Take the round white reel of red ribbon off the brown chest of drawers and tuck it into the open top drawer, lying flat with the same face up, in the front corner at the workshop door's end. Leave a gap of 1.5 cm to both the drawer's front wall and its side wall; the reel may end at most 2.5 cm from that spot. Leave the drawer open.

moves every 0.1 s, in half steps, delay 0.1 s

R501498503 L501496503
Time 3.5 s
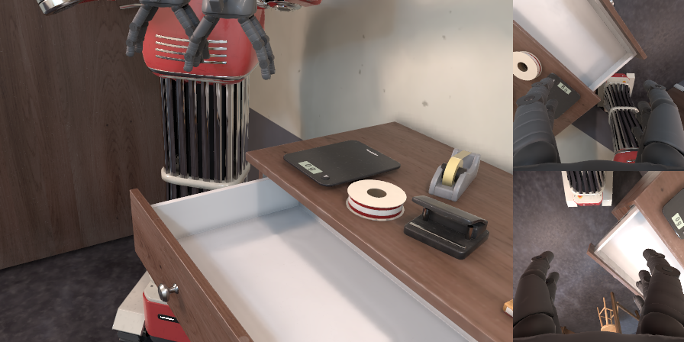C526 R457558509500600500596500474126t518426647i518574647m482574647r482426647e391532545 L489558484500600500403500526126t518574647i518426647m482426647r482574647e559512524

L513500500500498500500
L531506495500492500500
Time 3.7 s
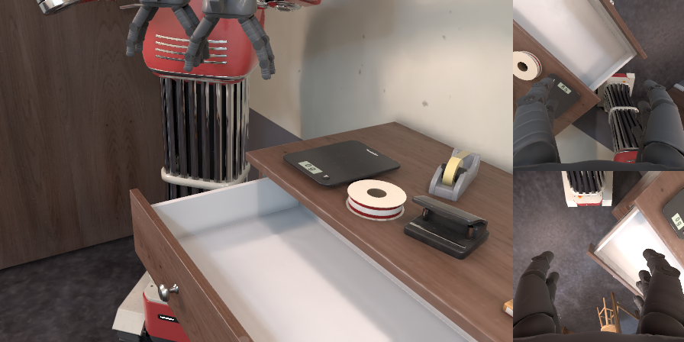C526 R457558509500600500596500474126t518426647i518574647m482574647r482426647e391532545 L489558484500600500403500526126t518574647i518426647m482426647r482574647e559512524

L557516488500486500500
L579522483500482500500
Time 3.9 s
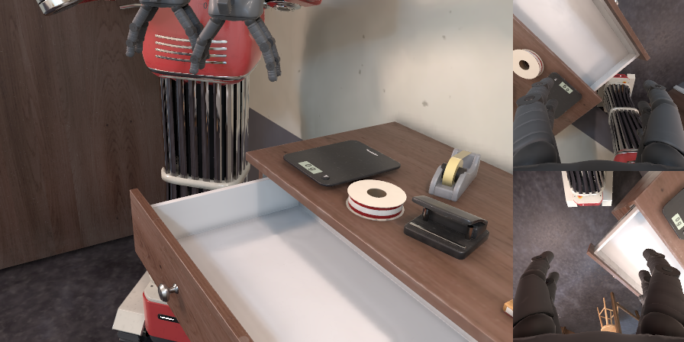C526 R457558509500600500596500474126t518426647i518574647m482574647r482426647e391532545 L493559483500600500403500522126t518574647i518426647m482426647r482574647e561513525

L594526481500478500500
L599528479500476500500
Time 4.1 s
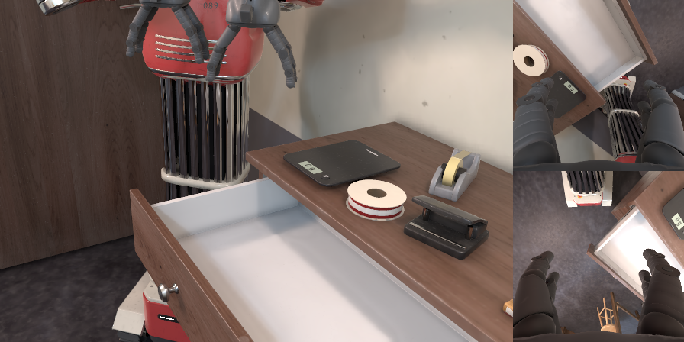C526 R457558509500600500596500474126t518426647i518574647m482574647r482426647e391532545 L502562481500600500401499516126t518574647i518426647m482426647r482574647e566515527

L599528479500476500500
R499496502 L599528479498476499500e548518534
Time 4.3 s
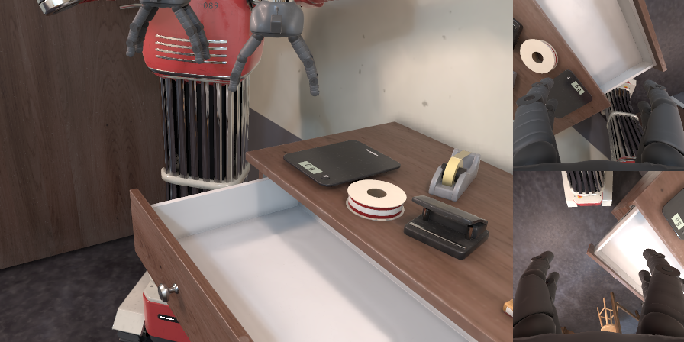C526 R457558509500600500596500474126t518426647i518574647m482574647r482426647e391532545 L512565479499600501400499507126t518574647i518426647m482426647r482574647e572518531

L599532479498476499500e545518535
L596532480498476499500e538516532
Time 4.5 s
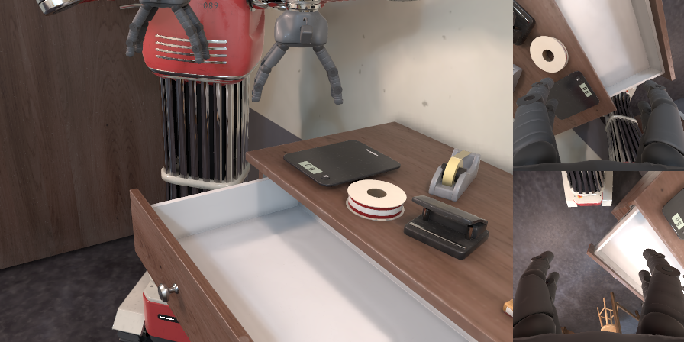C526 R457558509500600500596500474126t518426647i518574647m482574647r482426647e391532545 L522568476499600500400499498126t518574647i518426647m482426647r482574647e578520534

L594536481501476498500
L593538478501476498500
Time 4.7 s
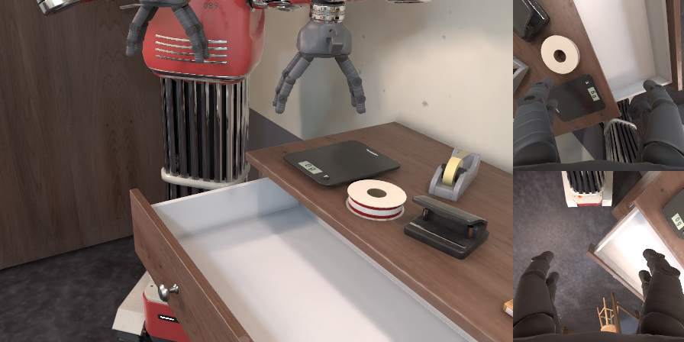C526 R457558509500600500596500474126t518426647i518574647m482574647r482426647e391532545 L532572474499600500401499489126t518574647i518426647m482426647r482574647e582522538

L593546478500476500500
L588552483498478499500
